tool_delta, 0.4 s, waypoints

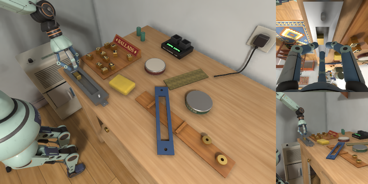R -318 517 578, 29 90 -31, 94 -22 26, 24, tips 0 -20 146, 17 10 146, -17 10 146. Base. Camera 1577, 0 78 63, 100 0 0

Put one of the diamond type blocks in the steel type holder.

R505500500504508499529t500486500i512507500m487507500
